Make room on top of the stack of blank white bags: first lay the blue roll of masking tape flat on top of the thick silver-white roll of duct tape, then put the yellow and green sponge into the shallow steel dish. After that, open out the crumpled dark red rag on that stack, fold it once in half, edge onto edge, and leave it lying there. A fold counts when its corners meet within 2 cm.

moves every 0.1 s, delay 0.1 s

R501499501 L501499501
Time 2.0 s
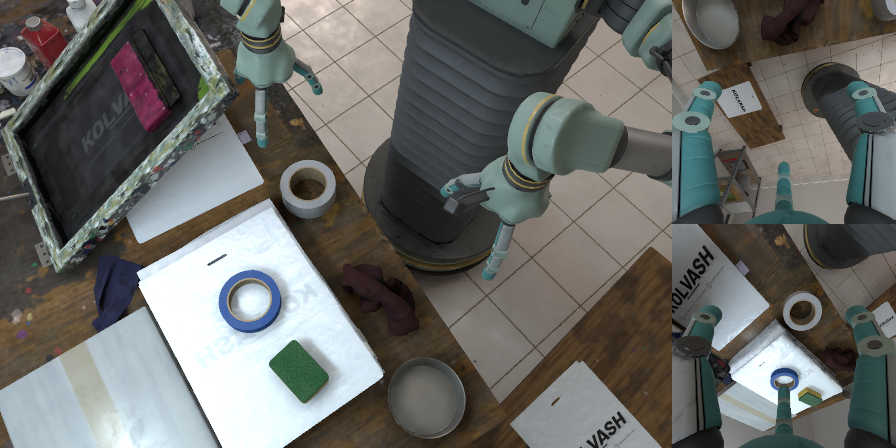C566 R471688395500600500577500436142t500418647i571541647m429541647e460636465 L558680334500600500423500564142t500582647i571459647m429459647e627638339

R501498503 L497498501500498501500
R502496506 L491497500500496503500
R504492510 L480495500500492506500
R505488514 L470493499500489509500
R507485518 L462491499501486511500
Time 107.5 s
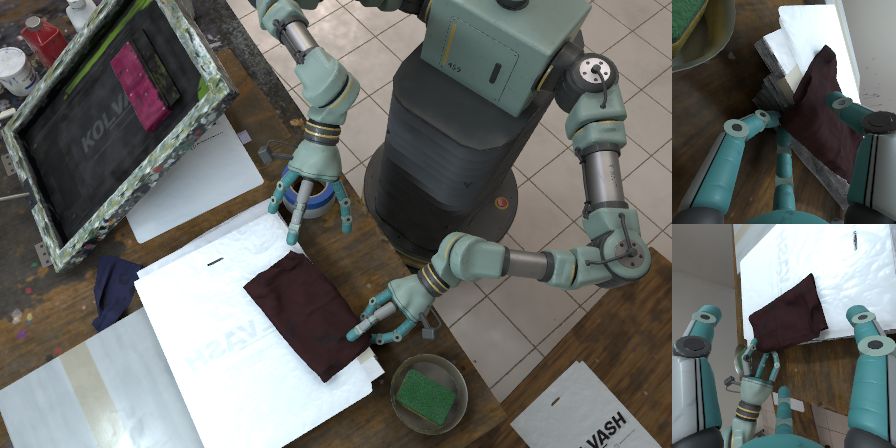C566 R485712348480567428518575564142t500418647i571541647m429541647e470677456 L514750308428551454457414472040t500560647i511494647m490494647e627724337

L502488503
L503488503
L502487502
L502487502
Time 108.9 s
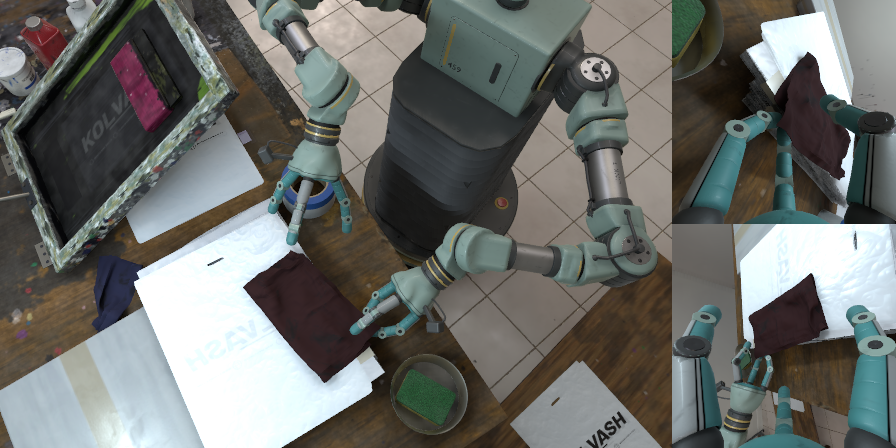C566 R485712348480567428518575564142t500418647i571541647m429541647e470677456 L515743309428551454457414472029t500550647i508496646m492496646e627720337

Lt500492501
Lt500490500
Lt500491500
Lt500491500
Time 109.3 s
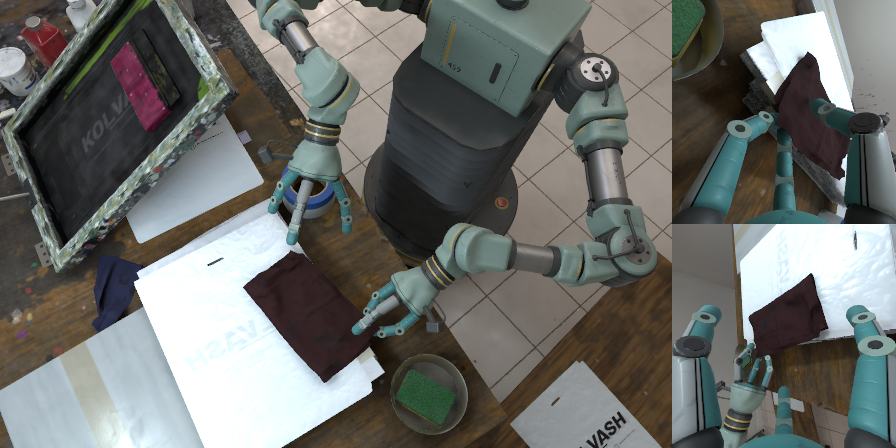C566 R485712348480567428518575564142t500418647i571541647m429541647e470677456 L515743309428551454457414472022t500541648i507496646m493497646e627720337

Lt500491500
Lt500491500
Lt500491499
Lt500490499
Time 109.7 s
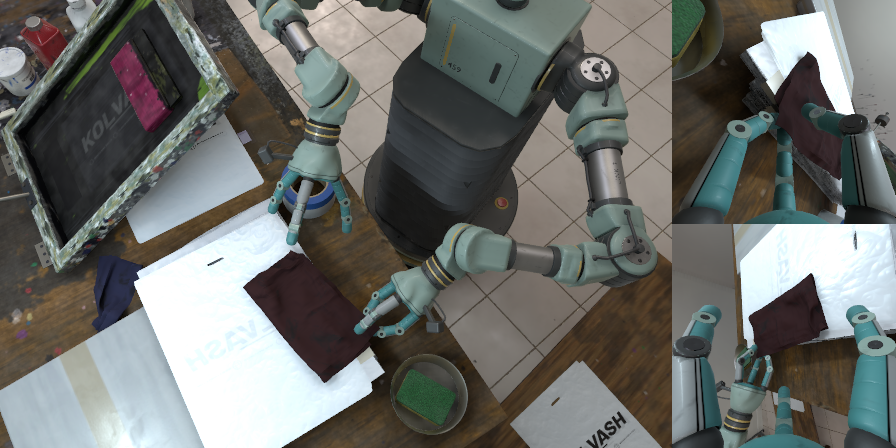C566 R485712348480567428518575564142t500418647i571541647m429541647e470677456 L515743309428551454457414472015t500530648i507496646m493497646e627720337

Lt500490498
Lt500490498
Lt500493499i497501498m503501498
Lt500490497
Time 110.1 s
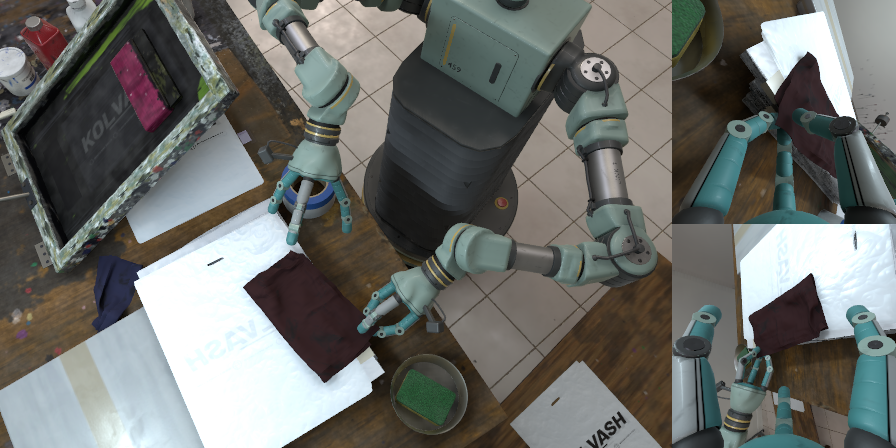C566 R485712348480567428518575564142t500418647i571541647m429541647e470677456 L515743309428551454457414472007t500518647i507496646m493497646e627720337

Lt500490497
Lt500490496i497501499m503501499
Lt500490496
Lt500490495
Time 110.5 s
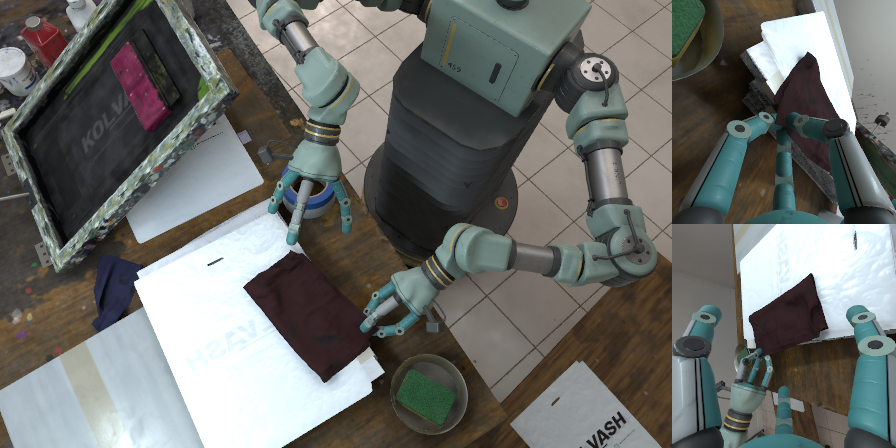C566 R485712348480567428518575564142t500418647i571541647m429541647e470677456 L515743309428551454457414472000t500510645i506496645m494496645e627720337

Lt500490495
Lt500489495
hold
hold
Lt500489494
Lt500488493
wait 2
L500497501t500499500i497505498m503505498
L500496501t500494497i491508494m509508494
L500494501t500490494i486511490m514511490
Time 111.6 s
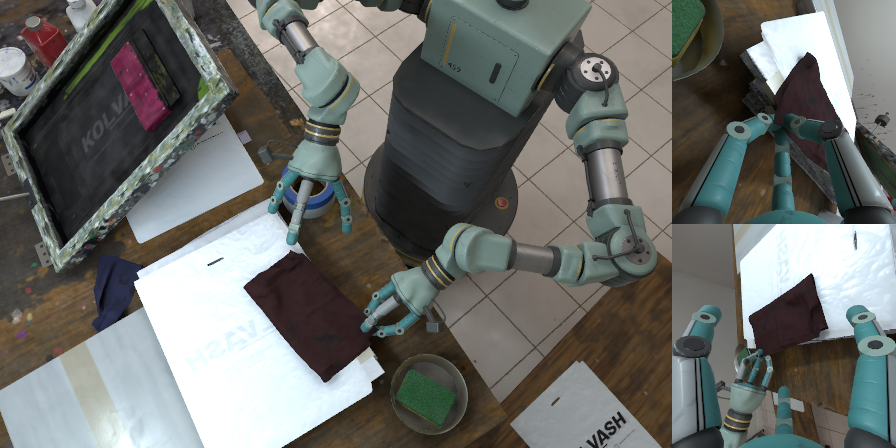C566 R485712348480567428518575564142t500418647i571541647m429541647e470677456 L515743309428551454457414472000t500508645i506494646m494494646e627720337

L500491500
L499487500
L498484498
L497482498
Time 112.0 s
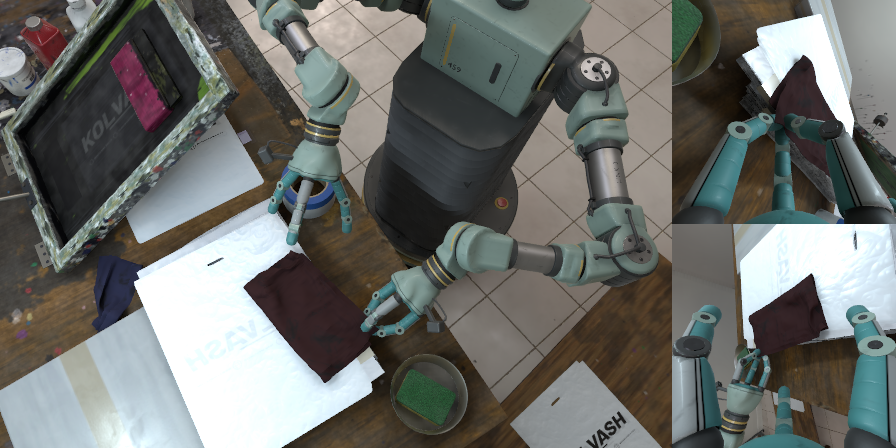C566 R485712348480567428518575564142t500418647i571541647m429541647e470677456 L515740309428551454457414472000t500508645i505495646m495494646e627719337

L497482496
L495485494
L494488492
L493491490
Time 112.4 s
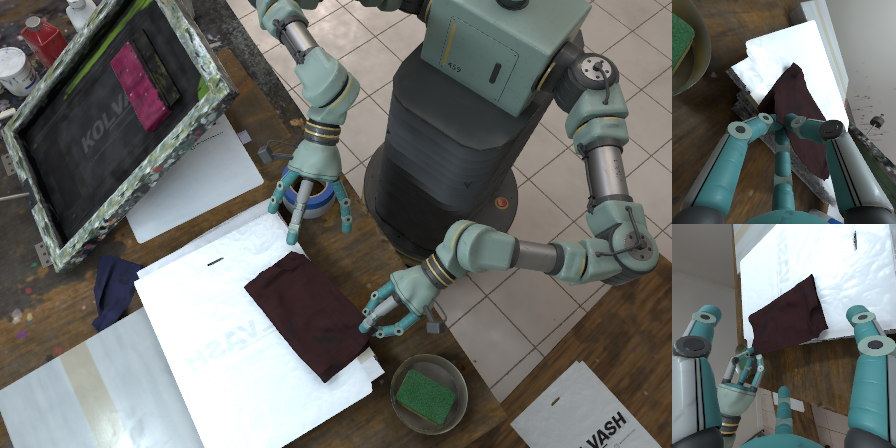C566 R485712348480567428518575564142t500418647i571541647m429541647e470677456 L513735307428551454457414472000t500508645i505495646m495494646e626716336

L492494490e490496500
L493498490
L495501492
L498505496
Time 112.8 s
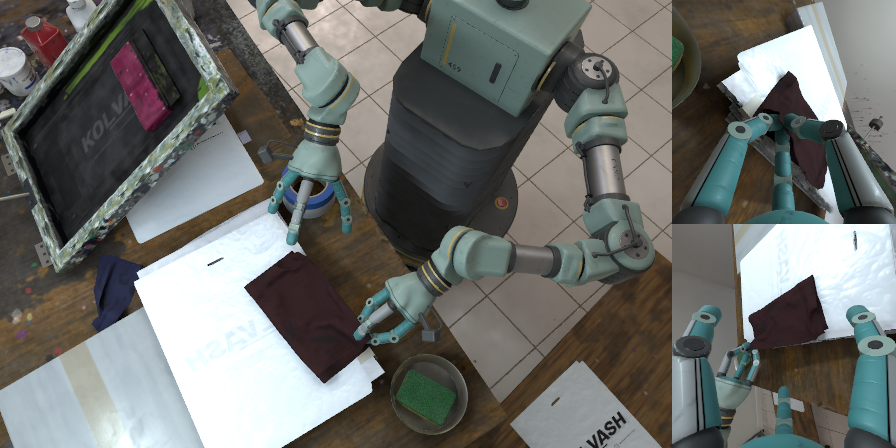C566 R485712348480567428518575564142t500418647i571541647m429541647e470677456 L511734303428551454457414472000t500508645i505495646m495494646e623715336

L501508500
L503509502
L504509503
hold
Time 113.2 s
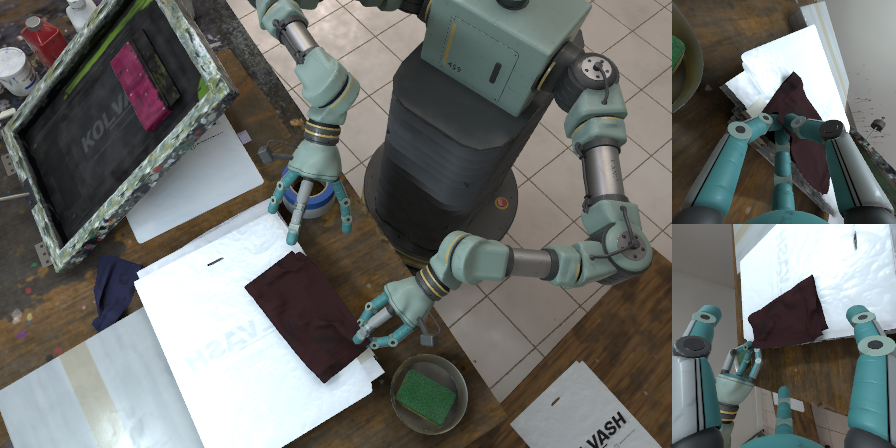C566 R485712348480567428518575564142t500418647i571541647m429541647e470677456 L511737302428551454457414472000t500508645i505495646m495494646e623716337

hold
hold
hold
R503501500499501500500t500503500i498499500m502498500 L500497501
R506503498499503500500t500511500i490494500m510494500 L500496501
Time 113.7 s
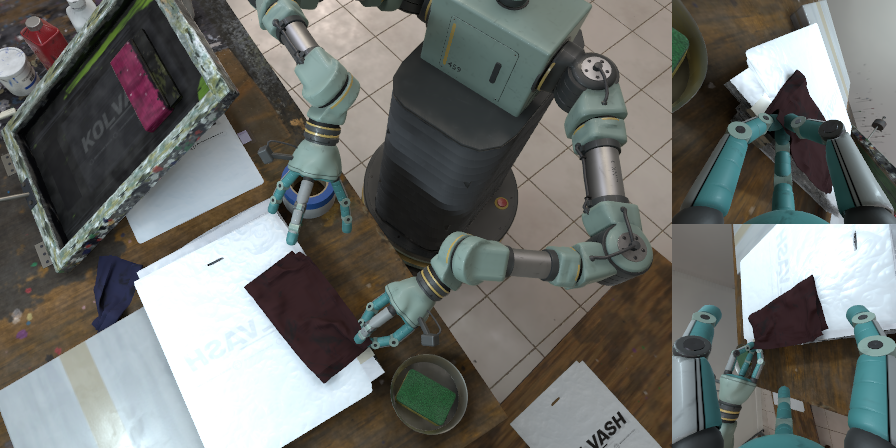C566 R485712348480567428518575564142t500418647i571541647m429541647e470677456 L511738303428551454457414472000t500508645i505495646m495494646e624717337

R508506496499504501500t500512500i489494500m510494500 L499494501500500499500
R509506494499505501500t500510500i490494500m509495500 L499493501
R509507494499505501500t500507500i491495500m509495500 L499492501501499499500
R509507495499505500500t500506500i490494500m509495500 L499492502501499499500
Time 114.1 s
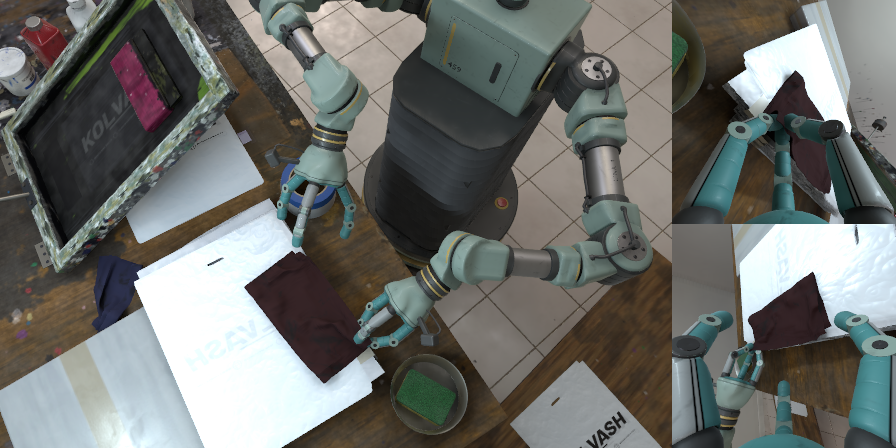C566 R487714346477566428520575562122t500431647i559534647m440535647e472677453 L511737302428552454456415472000t500508645i505495646m495494646e623716336

R510507495499505501500t500505500i490494500m509495500 L498492502
R509507495499505501500t500506500i490494500m509495500 L498493502
R509507495499505501500t500507500i490494500m509495500 L498493501500500499500
R509507495498505500500t500508500i490494500m510495500 L498493501501499498500
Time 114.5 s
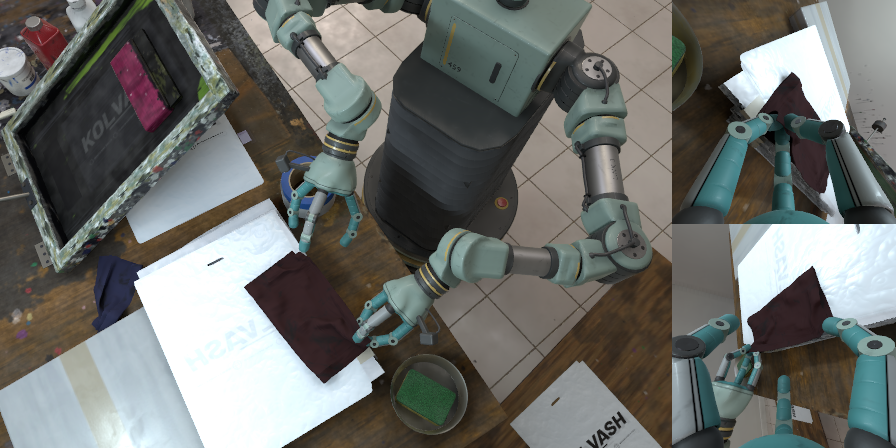C566 R490717344472565429523576561100t500438647i548527647m451528647e474677449 L511735303429553454456415471000t500508645i505495646m495494646e622715337

R509507495498504500500t500508500i490494500m510495500 L498492501
R509507495499504500500t500508500i491495500m510494500 L498492502
R509507495499505501500t500508500i496498500m508495500 L499492501
R509507495499505501500t500508500i496498500m504497500 L499493501500499499500
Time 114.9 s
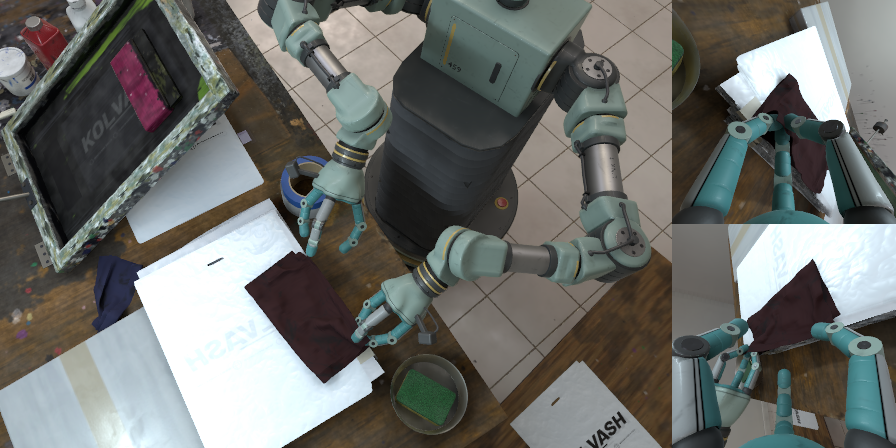C566 R493720342469564430526577558076t500448647i536521647m462522647e477678446 L510733302430555454454416470000t500508645i505495646m495494646e621713337

R509507495499505501500t500511500m503498500 L499492501501499499500
R509507495499505501500t500502499i495497499m504497499 L498492501
R508507495499505501500t500506499i490494498m510494498 L497492502501500499500
R508508495499505501500t500502500i499499500m502499500 L497492501500500499500
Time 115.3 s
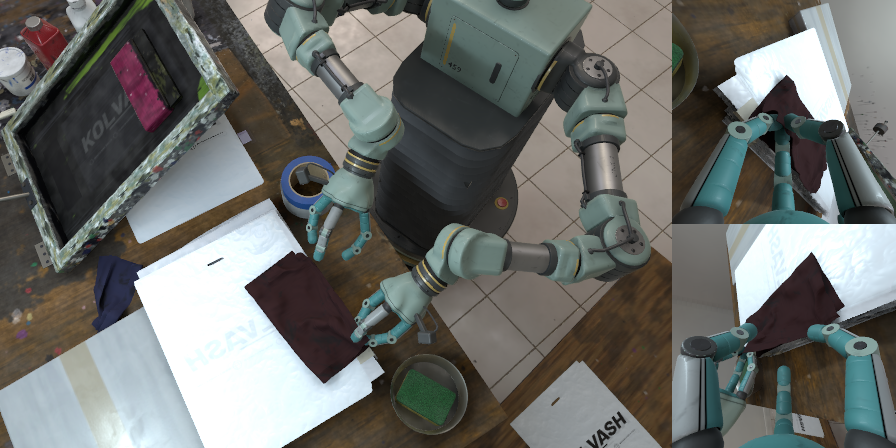C566 R495722340464563431528578556064t500456647i533519647m467519647e480678441 L510731302431556454454417469000t500508645i505495646m495494646e620711337

R508508496498505500500t500508499i495497499m506497499 L496491501
R507509496498505500500t500502500i505503501m495503501 L496490501500499499500
R506509497498505500500t500501500 L495490502
R505510497499505501500 L495489502
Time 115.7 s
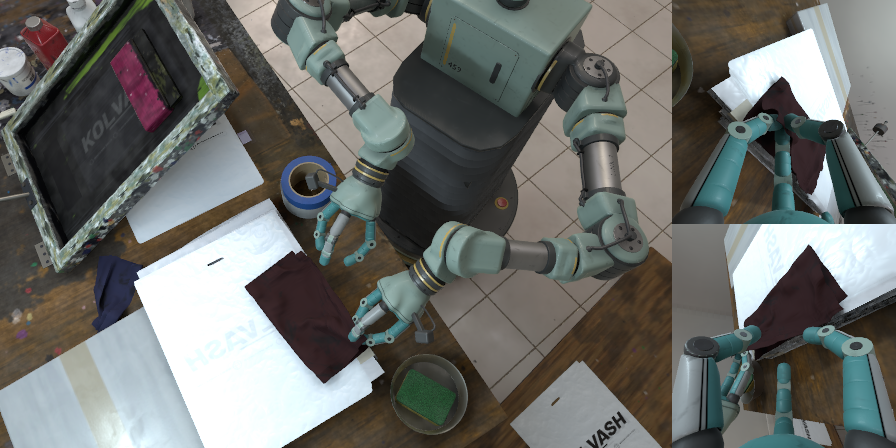C566 R498725338460562432531579553056t500462646i530517646m470517646e483679437 L508729302432556454453417468000t500508645i505495646m495494646e618709337

R505511498499505501500 L494490502
R505511498499506501500 L493489502
R504511498499506501500 L493489501
R504511498499506501500 L493488501
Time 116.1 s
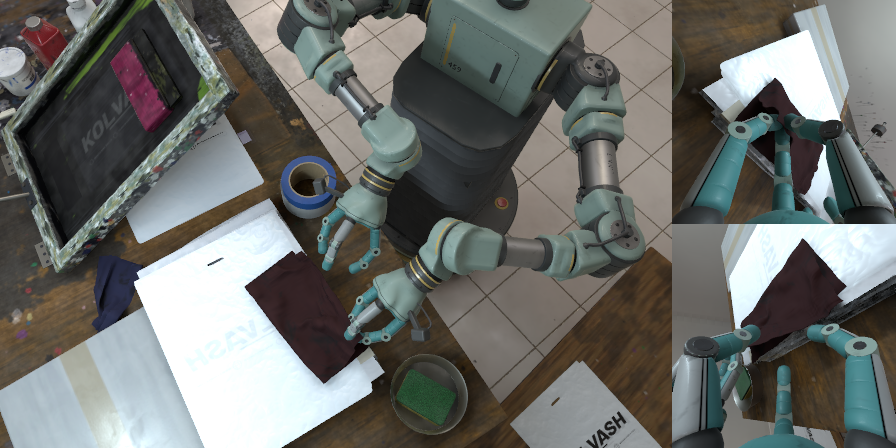C566 R499729337456560434534580550062t500461646i533519647m466519647e486680434 L507726302432557453453418468000t500508645i505495646m495494646e615707337

R504511498498505501500 L493488501
R504511498498505501500 L493488502
R504511498498505500500 L493489502
R504510499499505500500 L494490502
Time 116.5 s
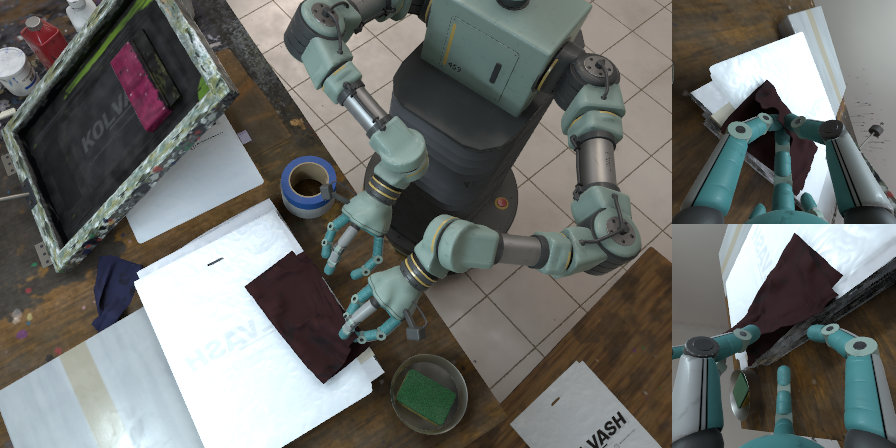C566 R500733336451559436536581547062t500461646i533519647m466519647e489682430 L504723302432557453453418468000t500508645i505495646m495494646e613705338

R503507500 L496493501
L498495501
hold
hold
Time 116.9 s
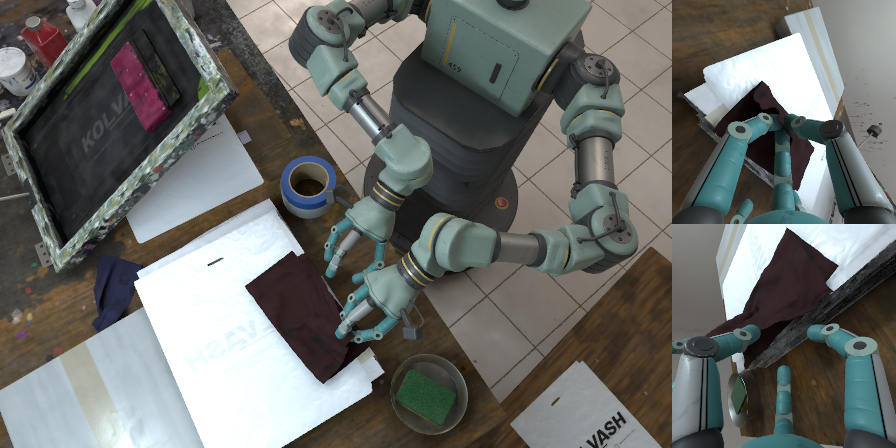C566 R501736335449559437537581545062t500461646i533519647m466519647e492683428 L503721302432557453453418468000t500508645i505495646m495494646e611704338

hold
hold
Rt500503500i496498501m504498501
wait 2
Ri497498501m503498501
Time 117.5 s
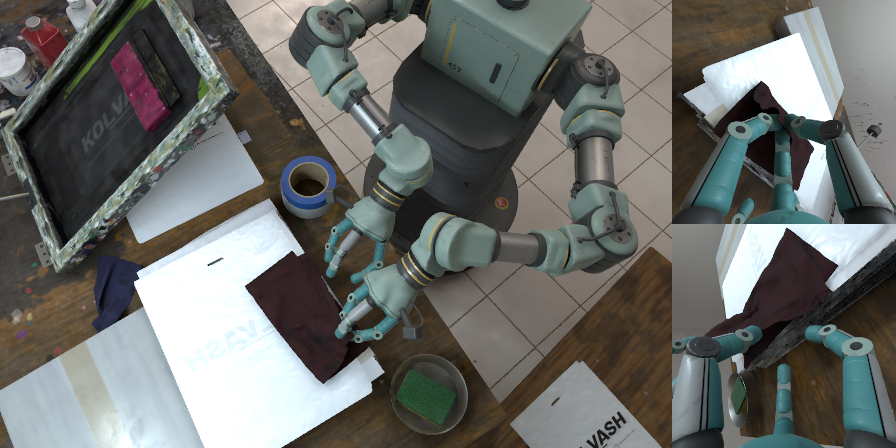C566 R501736335449559437537581545056t500463646i531518648m469518648e492683428 L503721302432557453453418468000t500508645i505495646m495494646e611704338

Ri497498501m503498501
Ri497498501m503498501
Ri496498501m504498501
hold
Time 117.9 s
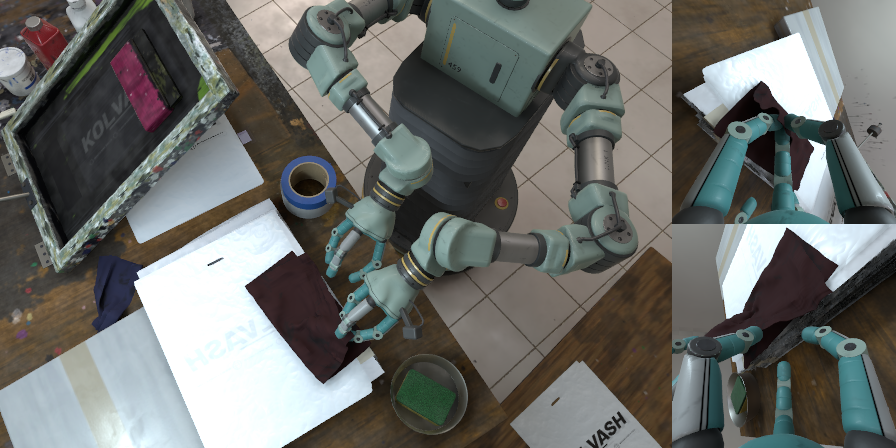C566 R501736335449559437537581545051t500464646i528516649m472516649e492683428 L503721302432557453453418468000t500508645i505495646m495494646e611704338

Ri496498501m504498501
Ri496498501m504498501
Ri496498500m504497500
Ri495497499m505497499
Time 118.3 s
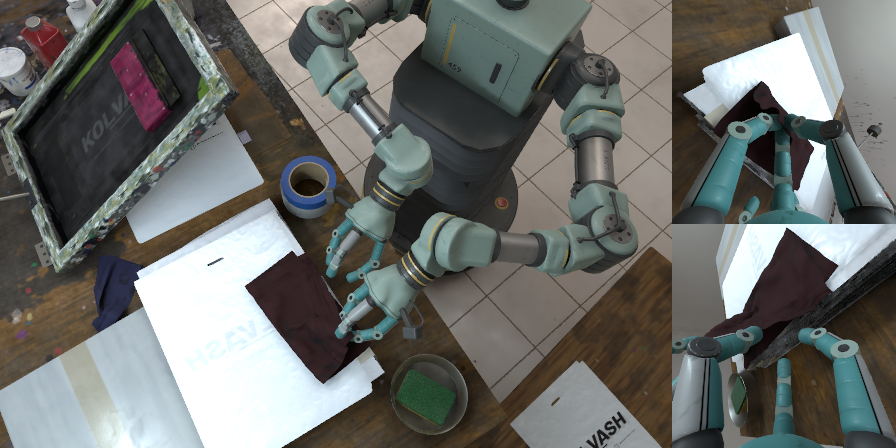C566 R501736335449559437537581545045t500464646i524514650m476514650e492683428 L503721302432557453453418468000t500508645i505495646m495494646e611704338

Ri494497499m506497499
Ri495497499m506497499
R499499498i495497499m505497499
R496500493i495497499m505497499
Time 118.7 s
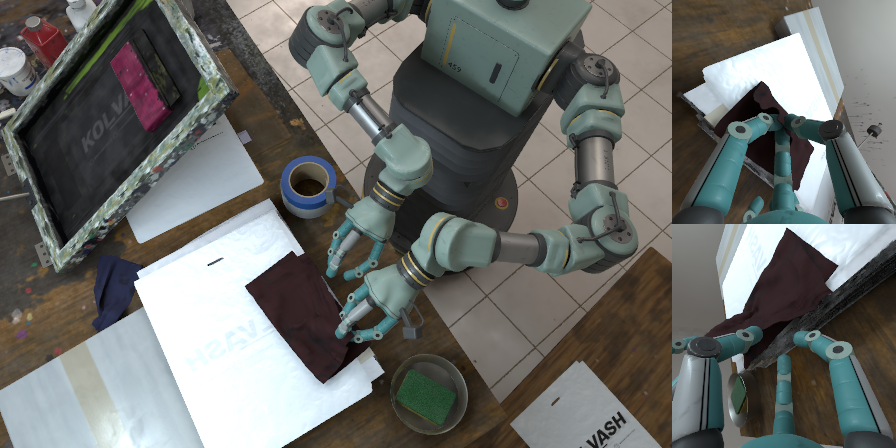C566 R501736335449559437537581545035t500464646i518511649m482511649e492683428 L503721302432557453453418468000t500508645i505495646m495494646e611704338

R494501488i495497499m505497499
R492501485i495497499m505497499
R491500484i495497498m505497498
R489500486i496497499m504497499
